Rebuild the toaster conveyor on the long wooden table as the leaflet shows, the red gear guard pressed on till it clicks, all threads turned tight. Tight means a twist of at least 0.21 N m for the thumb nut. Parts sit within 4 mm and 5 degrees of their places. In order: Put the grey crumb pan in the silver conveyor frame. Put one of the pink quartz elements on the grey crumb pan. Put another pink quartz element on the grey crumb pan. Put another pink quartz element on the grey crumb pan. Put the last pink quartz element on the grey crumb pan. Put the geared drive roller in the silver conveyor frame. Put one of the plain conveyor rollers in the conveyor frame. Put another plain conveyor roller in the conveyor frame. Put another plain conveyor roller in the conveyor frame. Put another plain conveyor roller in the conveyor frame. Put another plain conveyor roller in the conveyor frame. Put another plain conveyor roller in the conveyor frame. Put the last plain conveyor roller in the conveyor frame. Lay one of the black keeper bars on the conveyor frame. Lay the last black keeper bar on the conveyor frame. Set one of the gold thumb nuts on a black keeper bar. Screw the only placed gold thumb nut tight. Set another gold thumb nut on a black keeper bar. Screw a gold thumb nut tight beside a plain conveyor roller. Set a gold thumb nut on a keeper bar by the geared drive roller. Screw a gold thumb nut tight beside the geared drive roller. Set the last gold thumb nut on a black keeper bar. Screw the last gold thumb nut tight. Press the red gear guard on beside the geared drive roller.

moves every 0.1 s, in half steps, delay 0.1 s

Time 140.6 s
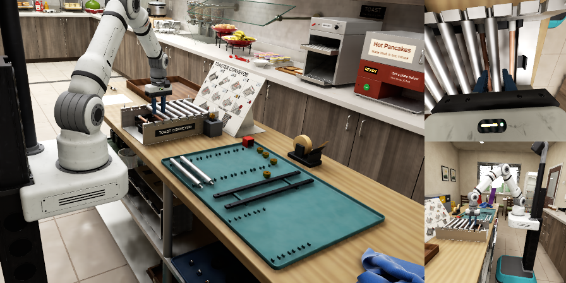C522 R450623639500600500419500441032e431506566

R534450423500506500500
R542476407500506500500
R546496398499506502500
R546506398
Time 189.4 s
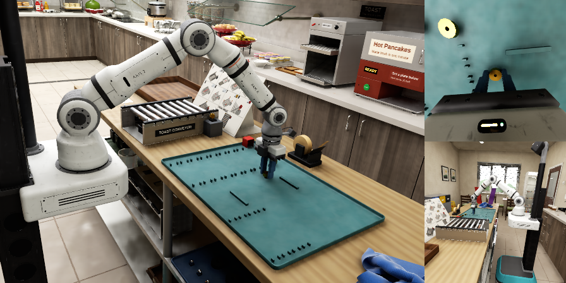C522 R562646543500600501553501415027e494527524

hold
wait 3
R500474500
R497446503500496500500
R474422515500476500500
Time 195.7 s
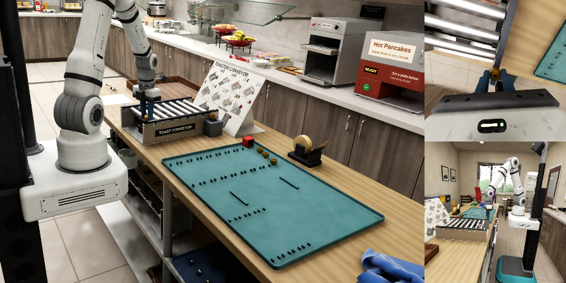C522 R444620600500600500574500433026e426491543

R499504502500630500500
R499504502500630500500
R499504502500630500500
R499504502500630500500
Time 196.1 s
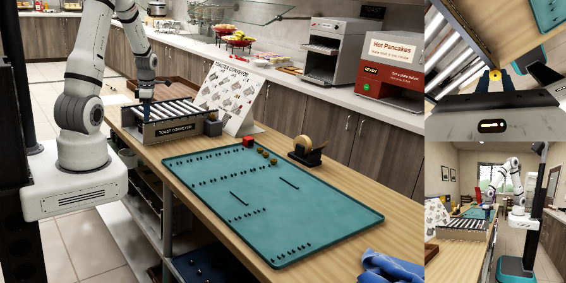C522 R444620600500600500495500400026e426491543

R499504502502630501500
R499504502502632501500
R499504502500632500500
R501504503500630500500
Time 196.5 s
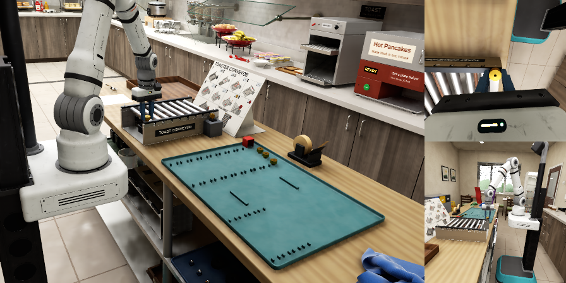C522 R444620600500600500419500442026e426491543

R501504503500622500500
R501504503500580500500
R501504503500536500510
hold
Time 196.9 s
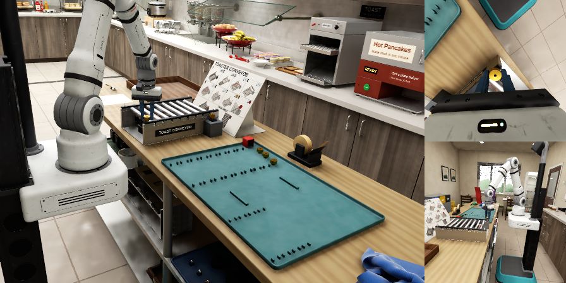C522 R444620600500600500400500506026e426491543

hold
hold
R498498499500492500500
R498498499500450500500
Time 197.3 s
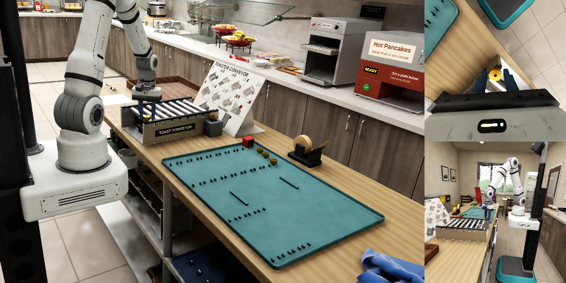C522 R444620601500600500400500507036e426491544

R501500498500404500500
R501500498500376500500
R501500498500372500500
R498500499500372500500
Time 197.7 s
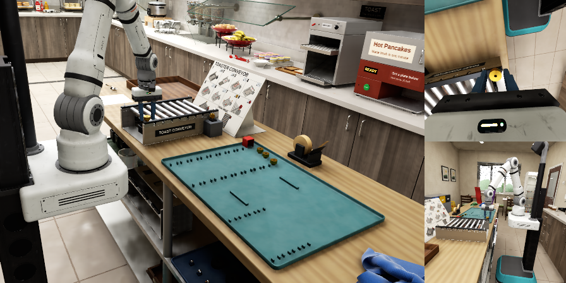C522 R444620600500600500423500436036e426491543

R500500500500372500500
R500498500500370500500
R500498500500370500500
R500500500500372500500
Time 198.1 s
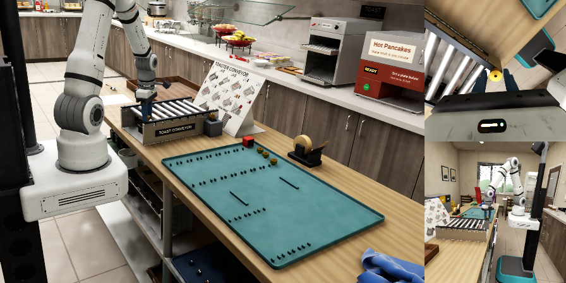C522 R444620600500600500502500400036e426491543

R500500500500372500500
R500500500500372500500
R500500500500370500500
R501500498498370499500
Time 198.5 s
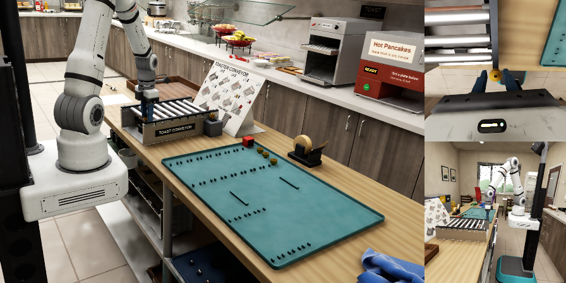C522 R444620600500600501579501438036e426491543

R500500500498372499500
R500500500500372500500
R500500500500372500500
R500500500500370500500
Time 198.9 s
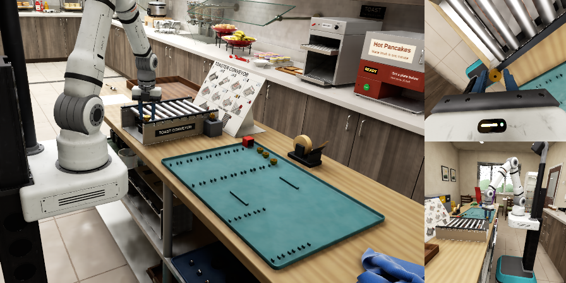C522 R444620600500600500597500523036e426491543

R498500499500370500500
R500500500500372500500
R500498500500372500500
R500498500500372500500
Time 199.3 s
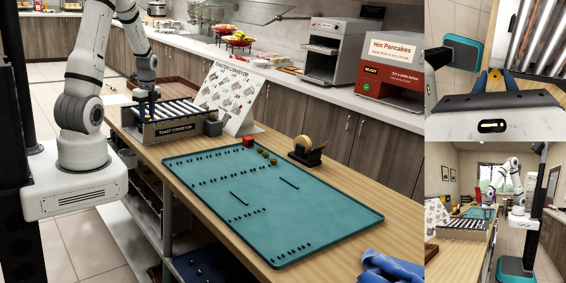C522 R444620600500600500553500585036e426491543

R500500500500370500500
R500500500501370498500
R500500500501372498500
R500500500500372500500
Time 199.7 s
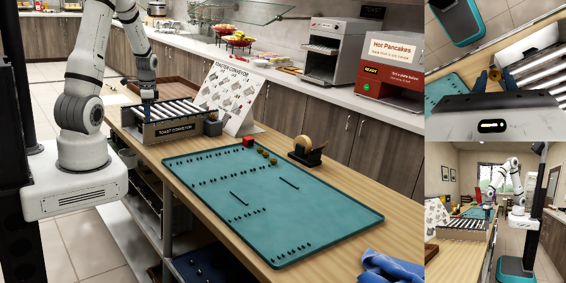C522 R444620600500600500457500590036e426491543

R500500500500380500500
R500500500500420500500
R500500500500466500500
hold
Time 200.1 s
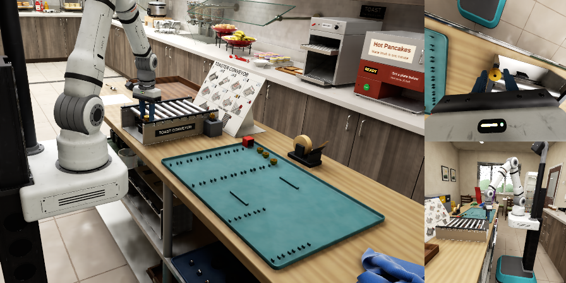C522 R444620600500600500414500552036e426491543

hold
hold
R499498497500500500464
hold
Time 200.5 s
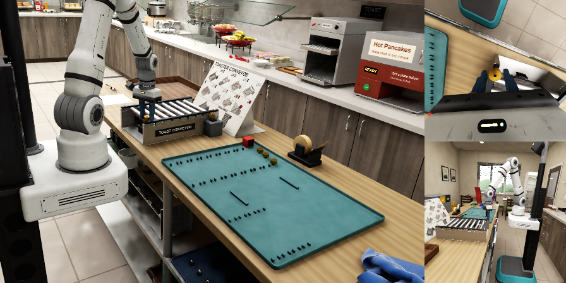C522 R444620600500600500414500552036e426491543

R500500500
hold
hold
hold
R500500500500528500500
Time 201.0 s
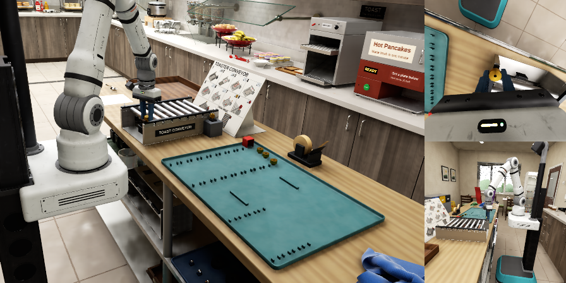C522 R444620600500600500414500552026e426491543

R500500500500574500500
R500500500500612500500
R500500500500626500500
R500500500500630500500
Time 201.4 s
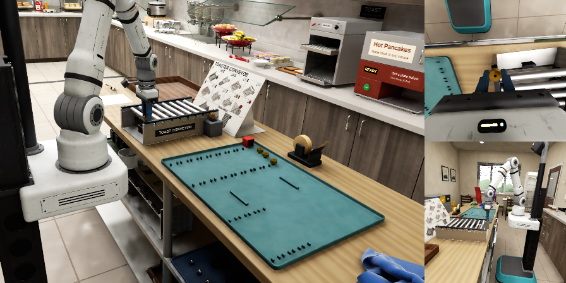C522 R444620600500600500453500588026e426491543

R500500500500630500500
R500500500500630500500
R500500500500628500500
R500500500500628500500
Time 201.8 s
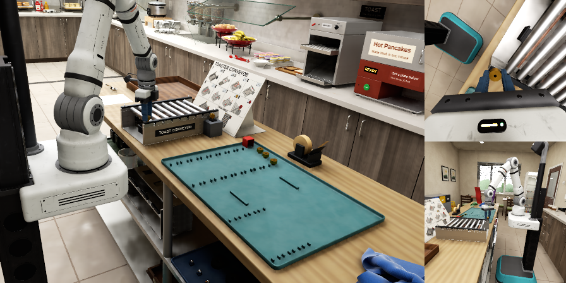C522 R444620600500600500540500592026e426491543

R500500500500628500500
R500500500500630500500
R500500500500630500500
R500500500500630500500
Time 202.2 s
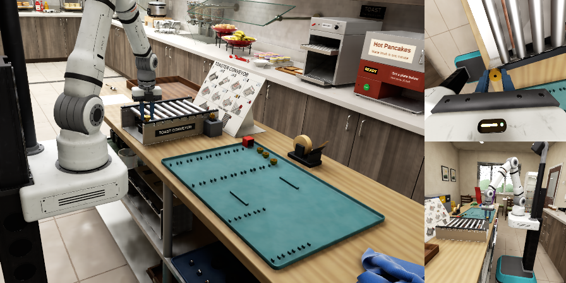C522 R444620600500600500596500526026e426491543

R500500500500628500500
R500500500500628500500
R500500500500628500500
R500500500500630500500
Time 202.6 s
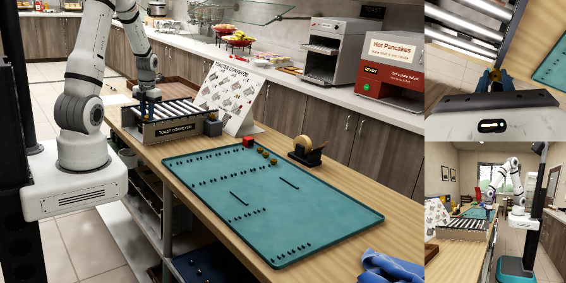C522 R444620600500600500581500442026e426491543

R500500500500630500500
R500500500500630500500
R500500500500628500500
R500500500500628500500
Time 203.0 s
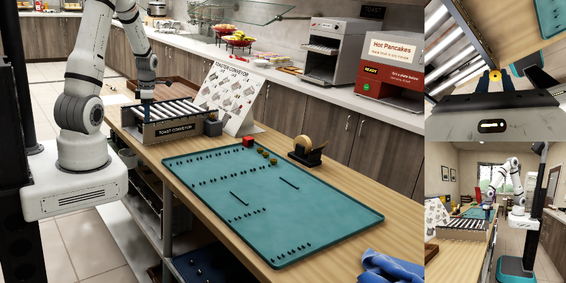C522 R444620600500600500505500400026e426491543

R500500500500628500500
R500500500500630500500
R500500500500630500500
R500500500500630500500
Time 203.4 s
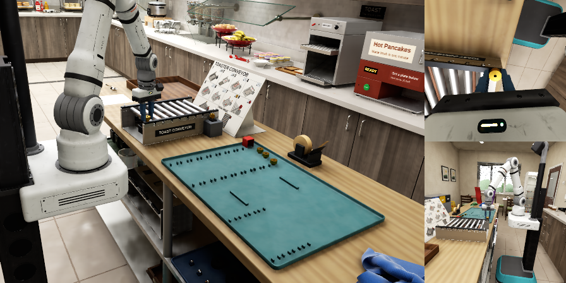C522 R444620600500600500425500434026e426491543

R500500500500628500500
R500500500500602500500
R500500500500554500500
R500500500500516500510
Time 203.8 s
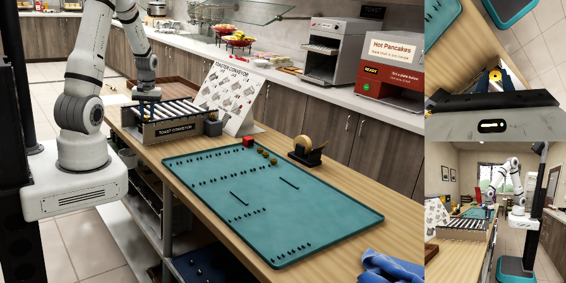C522 R444621600500600500400500505026e426491543

R500500500500502500500
hold
hold
R500500500500474500500
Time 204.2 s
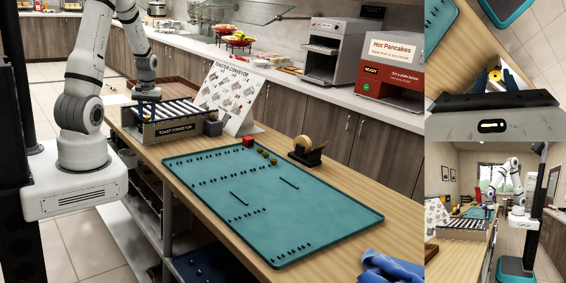C522 R444621600500600500400500507036e426491543

R500500500500426500500
R500500500500388500500
R500500500500372500500
R500500500500370500500
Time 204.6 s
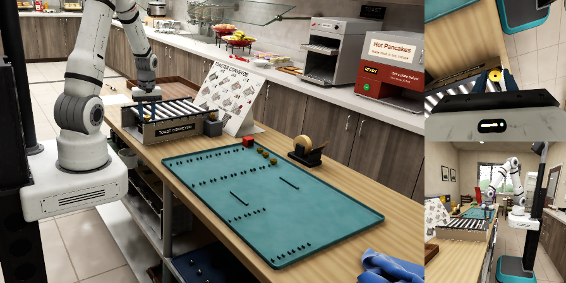C522 R444621600500600500416500445036e426491543

R500500500500372500500
R500500500500372500500
R500500500500372500500
R500498500500370500500
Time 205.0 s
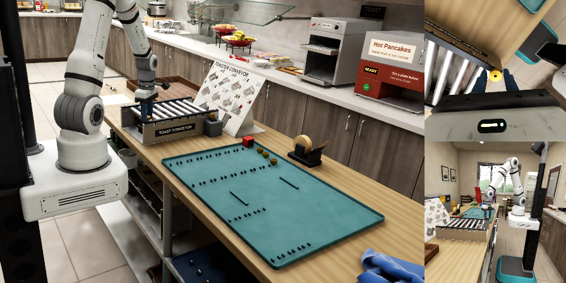C522 R444621600500600500479500402036e426491543

R500498500500370500500
R500500500500372500500
R500500500498372499500
R500500500498372499500
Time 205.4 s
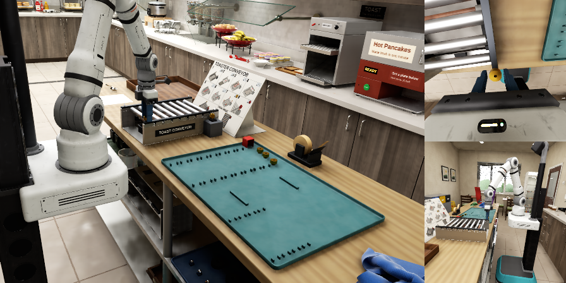C522 R444621600500600500563501422036e426491543

R500500500500370500500
R500500500500370500500
R500500500500372500500
R500498500500372500500
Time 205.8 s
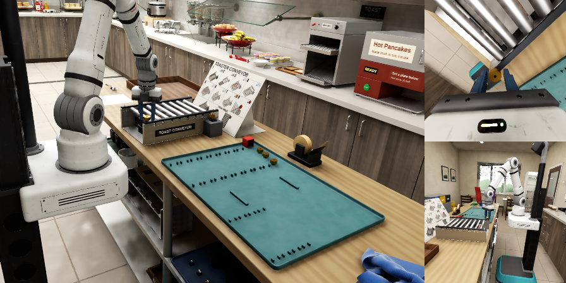C522 R444621600500600500600500501036e426491544

R500500500500372500500
R500500500500370500500
R500500500500370500500
R500498500500372500500
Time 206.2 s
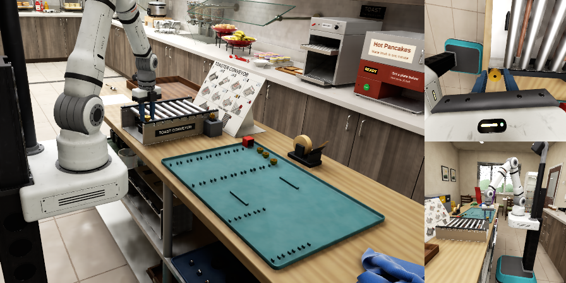C522 R444621600500600500562500579036e426491544

R500498500500372500500
R500500500500372500500
R500500500500370500500
R500500500500370500500
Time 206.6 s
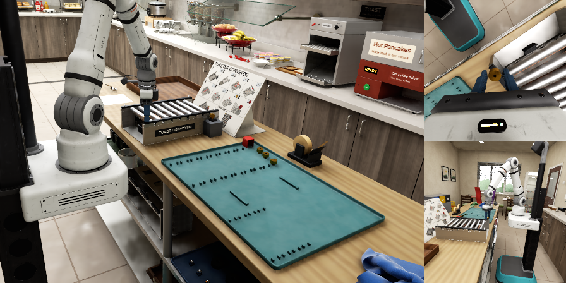C522 R444621600500600500467500594036e426491544

R500500500500372500500
R500500500500398500500
R500500500502446501500
hold
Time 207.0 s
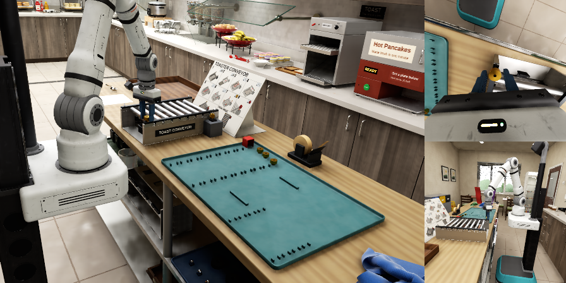C522 R444621600500600500416500554036e426491544

R501500498500498500500
hold
hold
R498498499500502500464
hold
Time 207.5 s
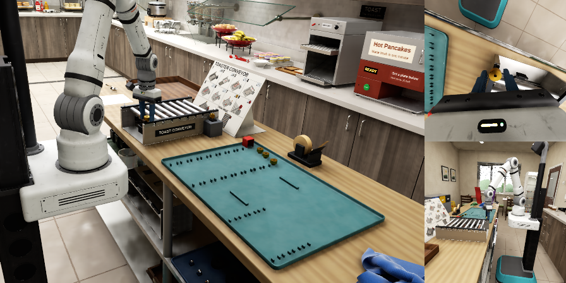C522 R444621600500600500414500551036e426491544

R500500500
hold
hold
hold
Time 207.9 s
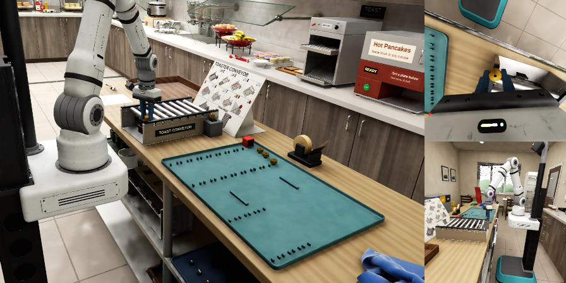C522 R444621600500600500415500552027e426491543

R500500500500508500500
R500500500500550500500
R500500500500596500500
R500500500500622500500
R500500500500628500500
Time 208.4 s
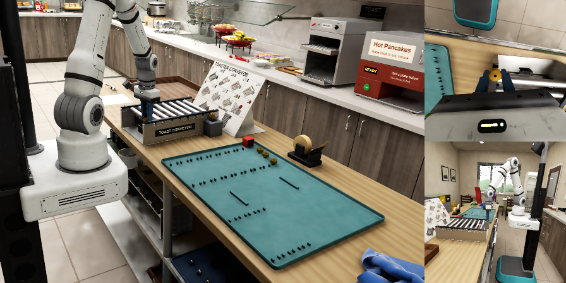C522 R444621600500600500436500576027e426491543

R500500500500628500500
R500500500500628500500
R500500500500628500500
R500500500500630500500
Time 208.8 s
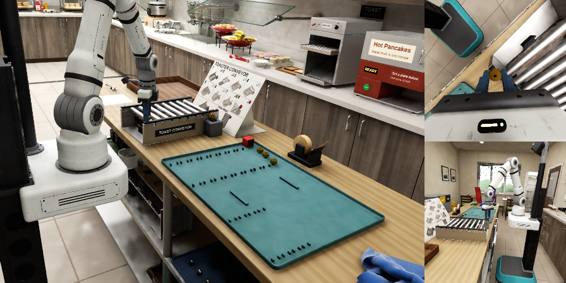C522 R444621600500600500529500596027e426491543

R500500500500630500500
R500500500500630500500
R500500500500628500500
R500500500500628500500
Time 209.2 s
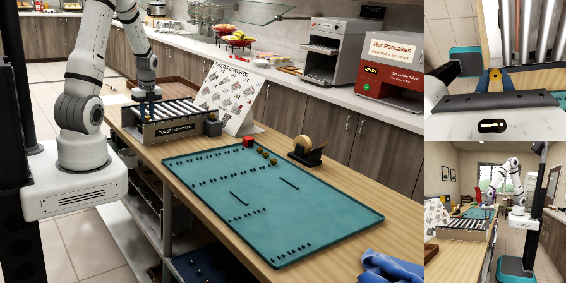C522 R444621600500600500588500547027e426491543

R500500500500628500500
R500500500500630500500
R500500500500630500500
R500500500500630500500
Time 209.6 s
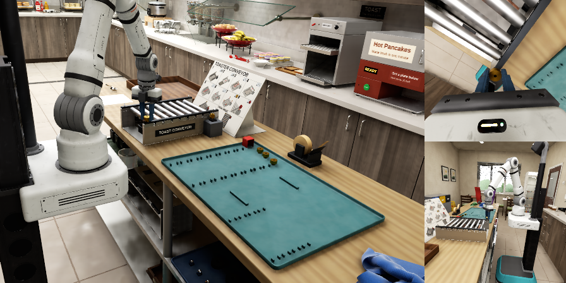C522 R444621600499600500587500451027e426491543

R500500500500628500500
R500500500500628500500
R500500500500628500500
R500500500500630500500
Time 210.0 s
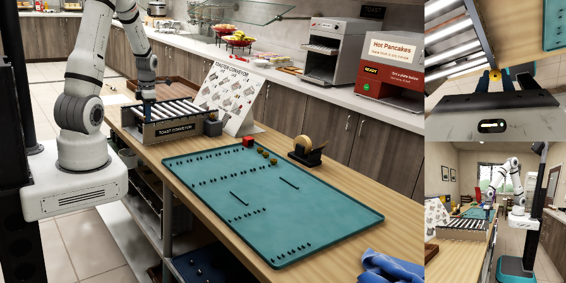C522 R444621600500600500527500404027e426491543

R500500500500630500500
R500500500500630500500
R500500500500628500500
R500500500500628500500
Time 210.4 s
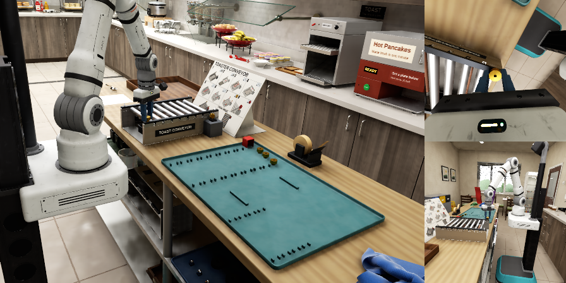C522 R444621600500600500442500419027e426491543

R500500500500628500500
R500500500500622500500
R500500500500580500500
R500500500500534500510
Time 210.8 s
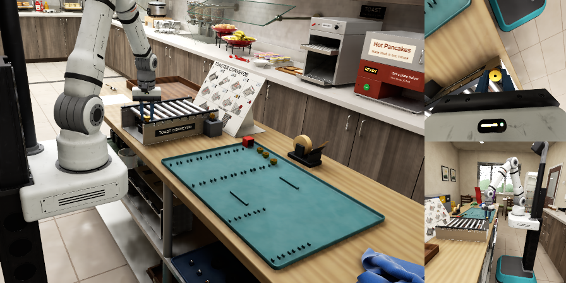C522 R444621600500600500400500493027e426491543

hold
hold
hold
R500500500500492500500
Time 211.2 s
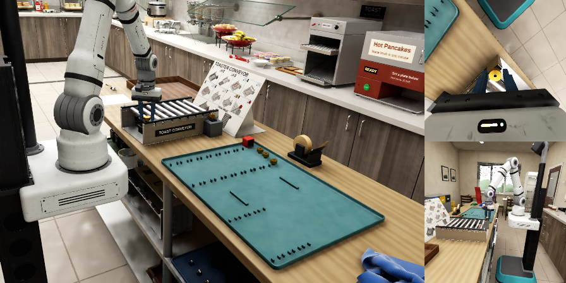C522 R444621600500600500400500508037e426491543

R500500500500454500500
R500500500500412500500
R500500500500388500500
R500500500500382500500
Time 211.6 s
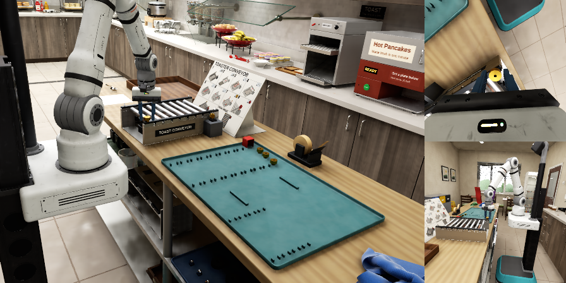C522 R444621600500600500402500478037e426491544

R500500500500380500500
R500500500500380500500
R500500500500382500500
R500500500500382500500
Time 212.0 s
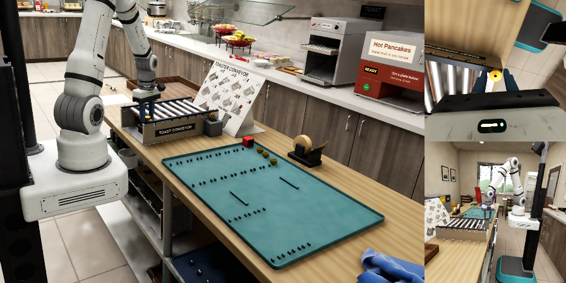C522 R444621600500600500459500409037e426491544

R500500500500382500500
R500498500498382499500
R500498500498382499500
R500500500500382500500
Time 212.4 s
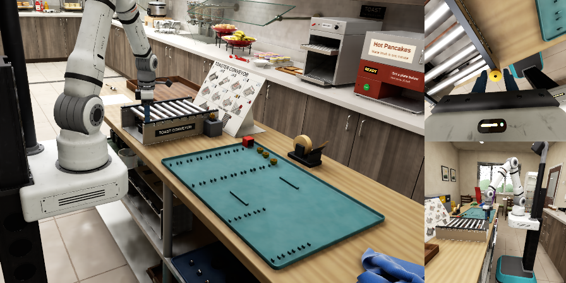C522 R444621600500600500529500404037e426491544

R500500500500382500500
R500500500500388500500
R500500500500426500500
R500500500500470500464
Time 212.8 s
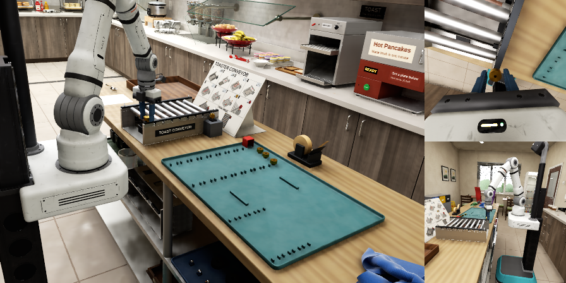C522 R444621600500600500589500455037e426491544

hold
hold
hold
R500500500500508500500
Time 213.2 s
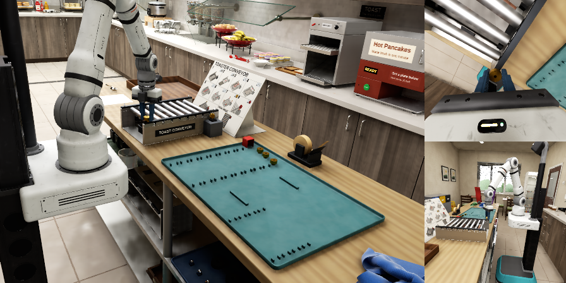C522 R444621600500600500594500467027e426491544

R500500500500546500500
R500500500500590500500
R500500500500616500500
R498500499500620500500
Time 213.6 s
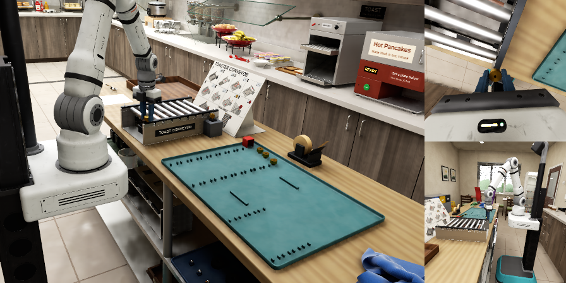C522 R444621600500600500580500441027e427491544

R498500499500620500500
R498500499500620500500
R498500499500622500500
R497500501500622500500
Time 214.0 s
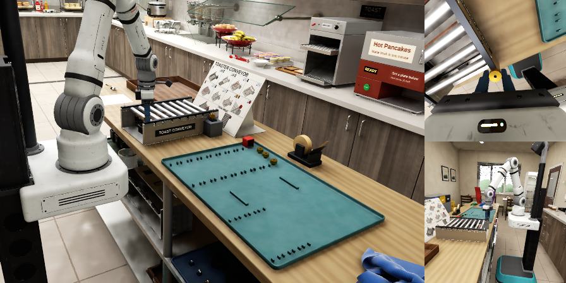C522 R444621600500600500500500400027e426491544

R497500501500622500500
R499500502500622500500
R499500502500622500500
R500500500500614500500
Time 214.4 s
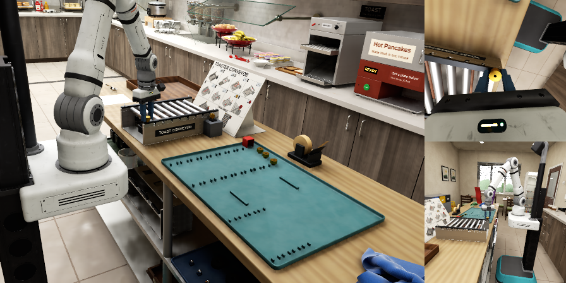C522 R444621600500600500433500426027e426491544

R500500500500576500500
hold
hold
hold
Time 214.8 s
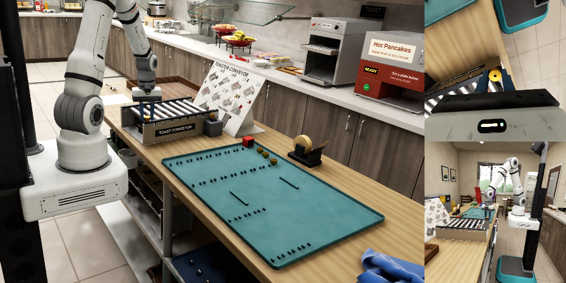C522 R444621600500600500404500471027e427491544

R500500500500502500513
hold
hold
hold
hold
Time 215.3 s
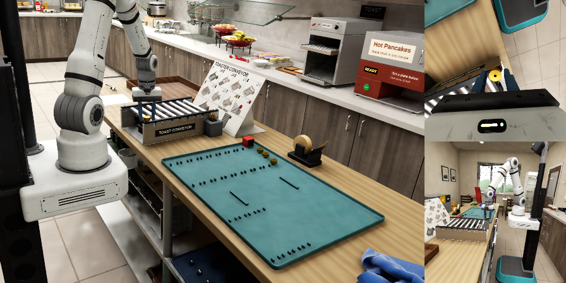C522 R444621600500600500404500472040e427491544

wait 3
R500474500
R507452499500496500500
R536442494503480499500
R568456489500462500500
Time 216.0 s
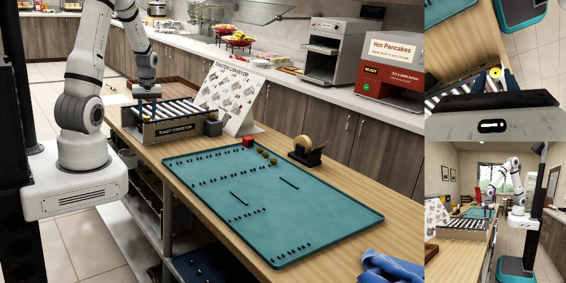C522 R445615600500600500405500470040e426489539

R596474486500446500500
R608492485500440500500
R610504484500436500500
R612512485498436499500
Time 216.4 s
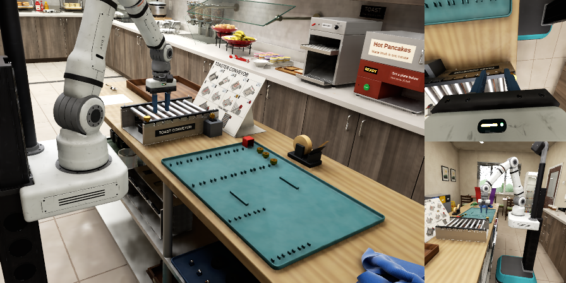C522 R461610598499600501419500442040e431489537

R612516485499436497500
R612520485501436498500
R610522484501436498500
R610526484498436499500
